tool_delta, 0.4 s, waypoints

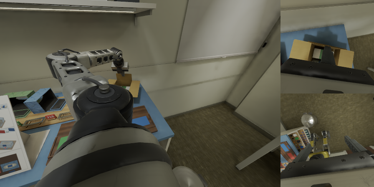R 352 47 -204, 0 100 0, 31 0 -95, 110. L -132 325 709, 5 86 52, 100 0 -8, 0. Base. Head 72 35. Camera 476, 0 58 81, 100 0 0

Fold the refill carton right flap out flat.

R500500500 L535499540501500499500 B500500500
